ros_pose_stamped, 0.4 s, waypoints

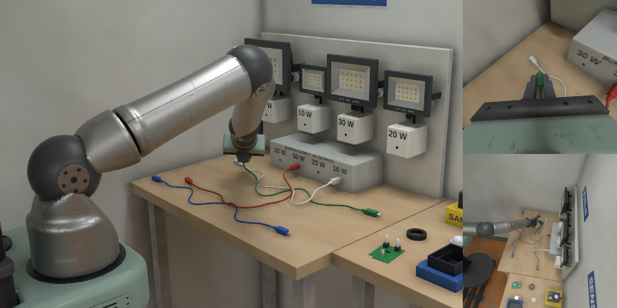R 696 360 55, 48 63 -62, 75 -65 -8, 13. Base. Camera -291 -888 573, 57 76 -30, 79 -61 -4
pose: {position: {x: 0.6955, y: 0.3595, z: 0.0549}, orientation: {x: -0.825, y: -0.357, z: -0.383, w: 0.214}}
gripper: {position: 0.0129}
base: {forward: 0.0000, left: 0.0000, turn_left: 0.000}

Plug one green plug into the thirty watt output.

pose: {position: {x: 0.7169, y: 0.3297, z: 0.0515}, orientation: {x: -0.881, y: -0.174, z: -0.413, w: 0.149}}
gripper: {position: 0.0000}
base: {forward: 0.0000, left: 0.0001, turn_left: 0.000}
